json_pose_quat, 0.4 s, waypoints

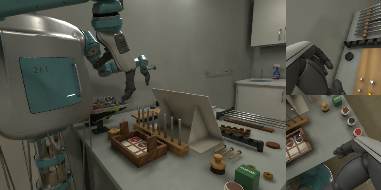R 413 -5 378, -72 23 -66, 69 19 -70, 96, tips 15 -12 123, 21 106 124, 4 106 125. L 59 776 249, 0 1 -100, 42 -91 -1, 17, tips 17 -25 106, 17 -69 108, 6 -44 74. Base. Camera 724 -333 416, -53 83 -18, 84 53 -4
{"right": {"position": [0.413, -0.005, 0.378], "rotation": [0.377, -0.612, -0.673, 0.173], "gripper": 0.096, "thumb": [0.015, -0.012, 0.123], "index": [0.021, 0.106, 0.124], "middle": [0.004, 0.106, 0.125]}, "left": {"position": [0.059, 0.776, 0.249], "rotation": [0.006, -0.977, -0.214, 0.000], "gripper": 0.017, "thumb": [0.017, -0.025, 0.106], "index": [0.017, -0.069, 0.108], "middle": [0.006, -0.044, 0.074]}, "base": [0.000, 0.000, 0.000]}

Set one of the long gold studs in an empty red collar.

{"right": {"position": [0.412, -0.006, 0.379]}, "left": {"gripper": 0.026, "thumb": [0.018, -0.017, 0.116], "index": [0.015, -0.080, 0.120]}}
